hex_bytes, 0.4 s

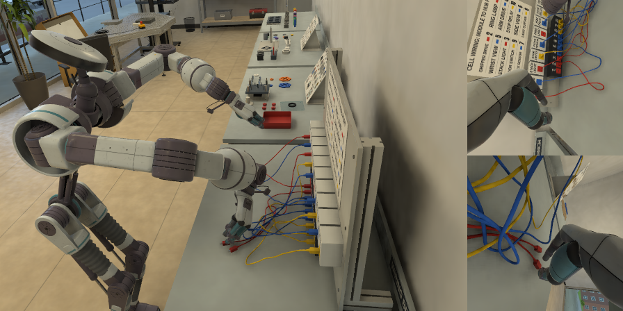R -82 944 1031, -63 77 -14, 15 -6 -99, 9, tips 21 37 153, 23 79 155, 9 54 93. L 64 751 1558, 54 77 35, -60 5 80, 9, tips 21 -37 153, 23 -79 155, 9 -54 93. Base. Camera 1830, -3 50 86, 100 6 0

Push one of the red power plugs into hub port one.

8687F88858127EA812EC1800800800800800800800800800800800800800800800EAD800800800800800800800800800800800800
